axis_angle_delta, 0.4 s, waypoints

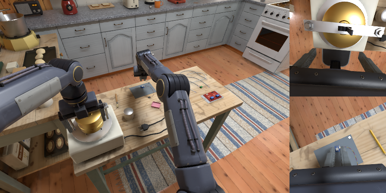R 755 -353 894, 40 -14 -91, -33 -94 0, 14. L 446 12 1021, 0 0 -100, 0 -100 0, 110. Camera 49 -36 1479, 66 -31 -69, -42 -91 0

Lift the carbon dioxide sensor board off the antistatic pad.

right position: 1.9 -0.1 -3.0; rotation: -0.27 -0.87 -0.41 1.1
left position: 0.0 0.0 0.0
